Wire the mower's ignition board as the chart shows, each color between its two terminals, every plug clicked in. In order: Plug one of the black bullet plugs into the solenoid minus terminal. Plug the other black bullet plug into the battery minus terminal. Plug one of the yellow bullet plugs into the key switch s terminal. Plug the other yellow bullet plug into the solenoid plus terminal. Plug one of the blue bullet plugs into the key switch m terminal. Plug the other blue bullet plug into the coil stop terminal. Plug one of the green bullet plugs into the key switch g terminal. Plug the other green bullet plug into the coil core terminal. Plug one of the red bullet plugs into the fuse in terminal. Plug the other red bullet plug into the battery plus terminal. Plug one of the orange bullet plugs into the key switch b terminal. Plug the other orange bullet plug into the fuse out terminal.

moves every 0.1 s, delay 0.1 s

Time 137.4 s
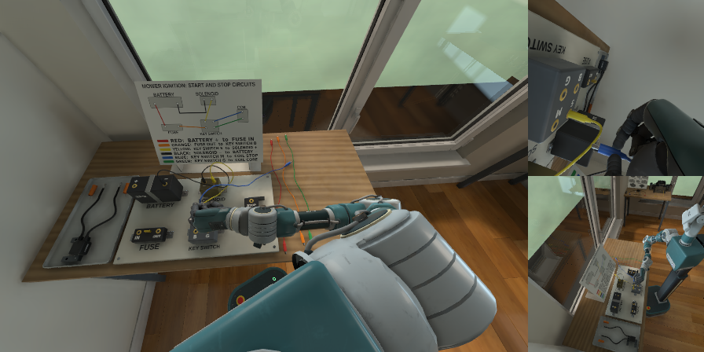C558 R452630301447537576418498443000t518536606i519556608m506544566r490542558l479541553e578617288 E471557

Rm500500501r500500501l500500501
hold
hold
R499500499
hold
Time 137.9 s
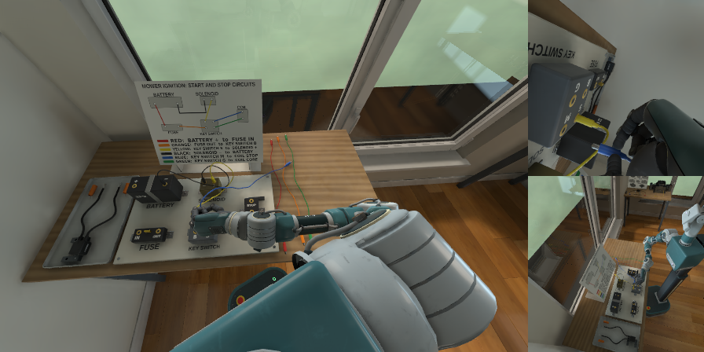C558 R452631300448537577417500444000t518536606i519556608m506544567r490542559l478541554e578618287 E471557

hold
hold
R500513498499500501500
R500524497498500503500t501505497i500495497m500500499
R500525497t501506497i501494497m500500498r500500498l500500498
R500517498m500500497
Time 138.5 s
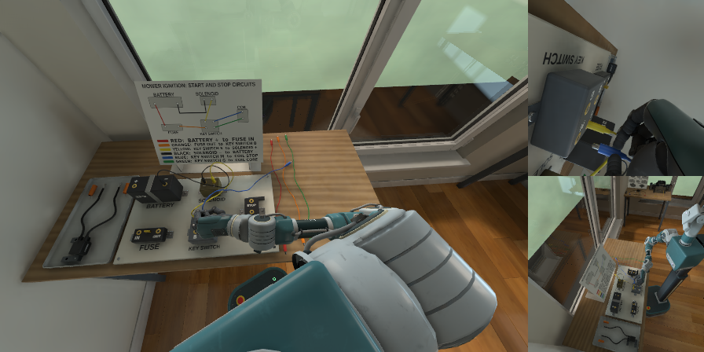C558 R452639299447538576417496444000t518536606i519556608m506544566r490542559l478541554e579619282 E471557

R499511499r500501498l500501498
R499508499m500501498r500501498
R500505499
Rt501507496i500493496
R500502499500500500500t502509496i501492496l500500499
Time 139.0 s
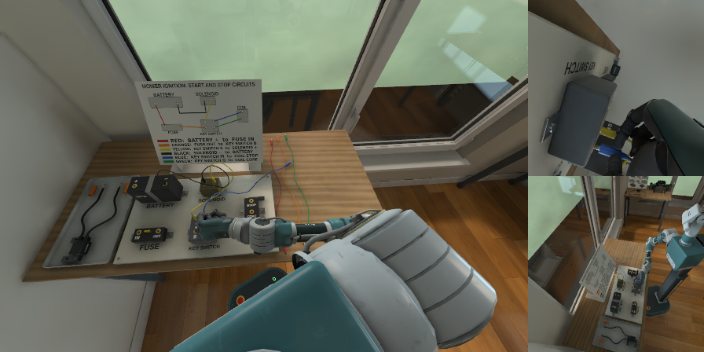C558 R452642299446537576417496444000t517536606i519556608m506545563r490543556l478542552e579620280 E471557

Rt502510495i501491495
Rt503511494i502490494
Rt503514492i502488492l501500500
Rt504520487i504481487
Rt504523484i504479484
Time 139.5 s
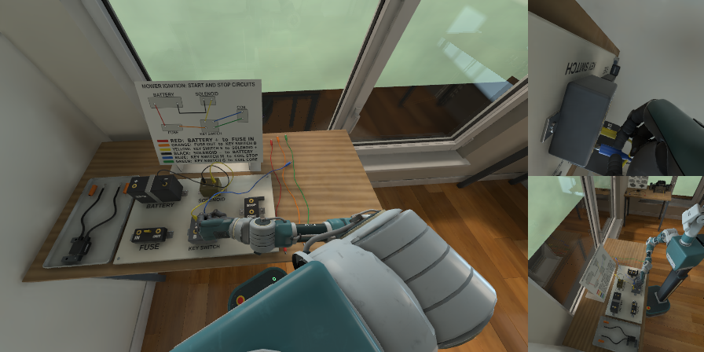C558 R452642299446537576418496444000t518536606i520556608m506545563r490543556l478542551e579620280 E471557

R500502500497500499500t504523484i503478483
R500501500494500498500t505524484
R499503500494500499500i505478483
R499505499496500501500
R500507498497500502500
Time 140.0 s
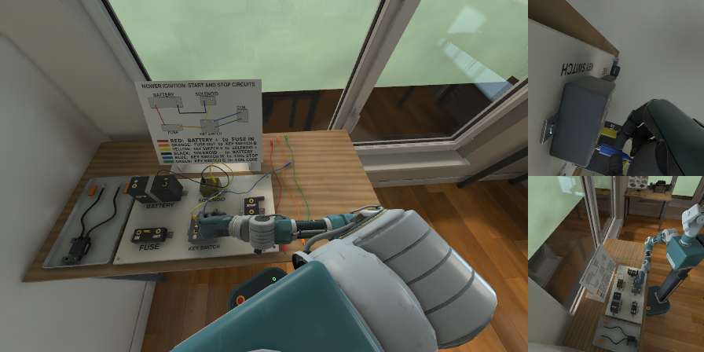C558 R452642300446542573418492444000t517537606i518556609m506545563r490543556l478542551e579619282 E471557

R500509498497500503500
R500510498497500503500
R500510499498500502500
R499510499498500501500
hold
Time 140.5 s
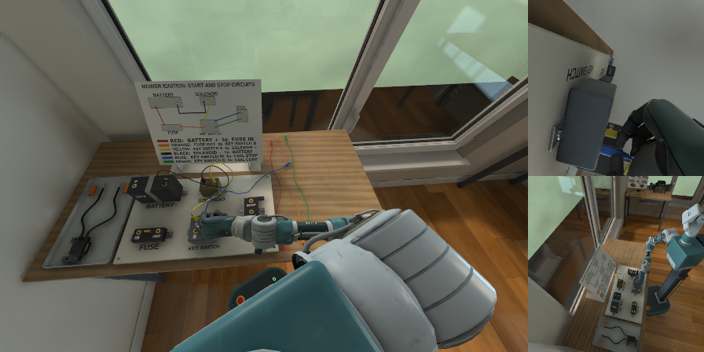C558 R452644300444542572418486444000t516537606i518556609m506545563r490543556l478542551e580620279 E471557

hold
R499505498t506522485i505479484
R499503499t503511494i502489494
R500500499t500499500i500499500
R500499498i500501500
R501499497t500498500i500502500
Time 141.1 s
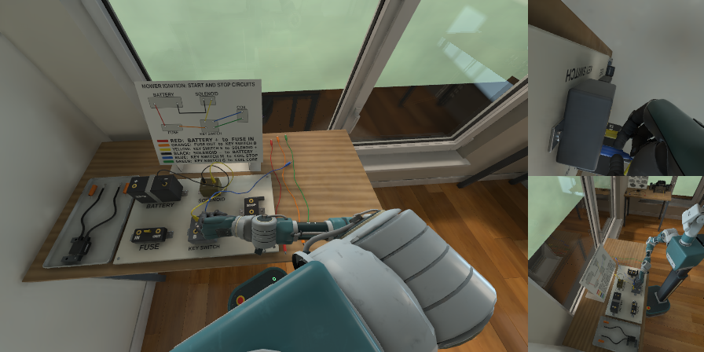C558 R453644299444543571418486444000t516536606i518556609m506545563r490543556l478542551e581619279 E471557

R505498492t500498500i500503500
R509495486t500497500i499503500
R512488481t501494500i499507499m500499504r500499502l500499501
R513482481501499500500t501496500m500498507r500498506l501498505
R514483488505494501500t502497500i500504499m500498507r500499504l500498504
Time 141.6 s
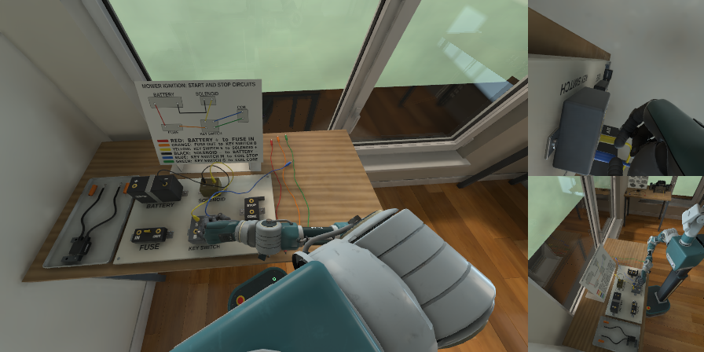C558 R457640294444543571418486444008t516531606i518563608m506545565r490542557l478541551e586617275 E471557

R514487498509488502500i500501500m500500506r500499503l501498504
R517487505511483502500m500500504r500498504l500499504
R520485508513480502500m500500503
R524482511515477502500m500500502
R526479515516475501500r500500502l500500502
